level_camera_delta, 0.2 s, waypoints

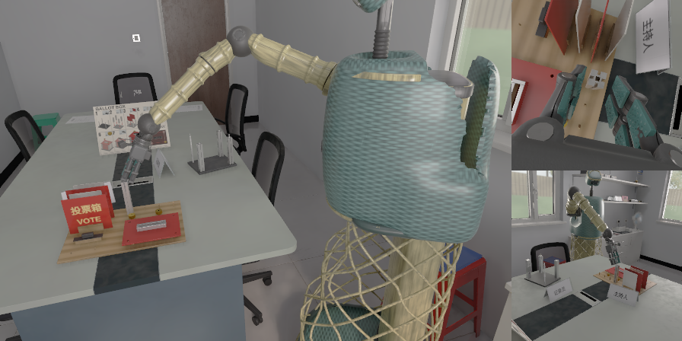R -533 600 1311, -46 88 -12, -25 0 97, 41. Base. Camera 780, -1 41 91, 100 3 0

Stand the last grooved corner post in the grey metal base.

R493516497 B500500500
